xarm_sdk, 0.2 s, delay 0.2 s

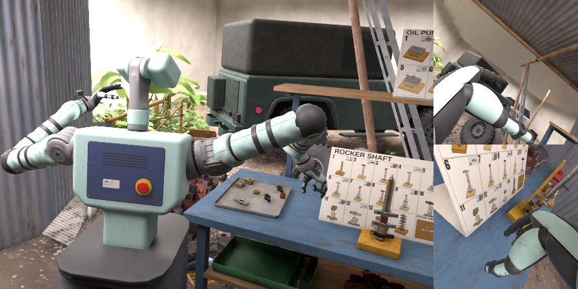R 297 -574 136, 25 8 -96, -15 -98 -12, 34, tips 13 7 105, 13 72 105, 6 36 63. L 482 254 430, 22 -96 15, -89 -26 -37, 81, tips 13 10 103, 18 -89 104, 3 -89 105. Base. Camera -983 -384 633, 96 13 -26, 15 -99 5
right.set_servo_cartesian([297.4, -573.8, 136.5, -173.0, -13.7, -10.6])
right.set_gripper_position(360)
right.move_thumb(13.0, 7.3, 104.6)
right.move_index(12.8, 71.8, 105.1)
right.move_middle(5.6, 36.2, 62.6)
left.set_servo_cartesian([482.3, 253.6, 429.7, -67.9, -66.6, 172.1])
left.set_gripper_position(850)
left.move_thumb(12.7, 10.3, 103.3)
left.move_index(17.8, -89.0, 104.3)
left.move_middle(3.4, -89.5, 105.3)
base.move(0.0, 0.0, 0.0)

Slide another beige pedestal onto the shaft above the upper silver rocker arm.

right.set_servo_cartesian([356.4, -501.7, 130.1, -162.7, -22.0, 9.7])
right.set_gripper_position(362)
right.move_thumb(13.1, 7.4, 104.6)
right.move_index(12.8, 71.9, 105.1)
right.move_middle(5.6, 36.2, 61.8)
left.set_servo_cartesian([482.4, 253.6, 429.9, -67.8, -66.7, 172.1])
base.move(0.1, 0.0, 0.0)
